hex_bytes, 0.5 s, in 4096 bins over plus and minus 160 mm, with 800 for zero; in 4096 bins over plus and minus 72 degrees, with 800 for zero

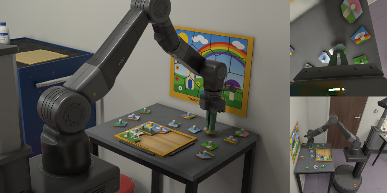R 263 613 1452, 0 100 0, 43 0 -90, 10. Base. Camera 1454, 0 32 95, 100 -1 0

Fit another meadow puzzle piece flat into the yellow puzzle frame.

3706C56DE804802861FF1800800800
